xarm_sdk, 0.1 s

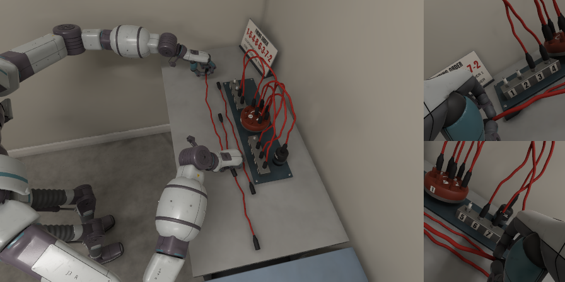R 776 -270 873, 15 1 -99, 97 -21 14, 0, tips 24 47 132, 27 72 135, 9 56 78. L 930 255 867, 25 -16 -96, -91 29 -28, 0, tips 22 -46 132, 27 -70 135, 9 -55 79. Base. Camera 491 -655 1835, 24 47 -85, 89 -46 0
right.set_servo_cartesian([776.3, -269.7, 873.1, 171.8, -2.2, 78.2])
right.set_gripper_position(0)
right.move_thumb(23.7, 46.5, 132.4)
right.move_index(27.0, 71.7, 135.2)
right.move_middle(8.6, 55.7, 78.2)
left.set_servo_cartesian([929.9, 255.4, 867.3, -163.5, -4.1, -109.0])
left.set_gripper_position(0)
left.move_thumb(22.5, -45.5, 132.5)
left.move_index(27.2, -69.8, 135.2)
left.move_middle(8.8, -55.4, 78.6)
base.move(0.0, 0.0, 0.0)

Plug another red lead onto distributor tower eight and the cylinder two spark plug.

right.set_servo_cartesian([787.5, -257.0, 894.7, 168.2, -12.6, 79.2])
right.move_thumb(25.8, 59.5, 126.4)
right.move_index(30.0, 57.7, 128.2)
right.move_middle(8.7, 55.8, 78.1)
left.set_servo_cartesian([937.7, 256.0, 887.7, -156.4, -15.2, -109.2])
left.set_gripper_position(2)
left.move_thumb(26.5, -59.5, 126.5)
left.move_index(30.2, -55.8, 128.2)
left.move_middle(8.8, -55.1, 78.7)
base.move(0.1, 0.1, 0.0)
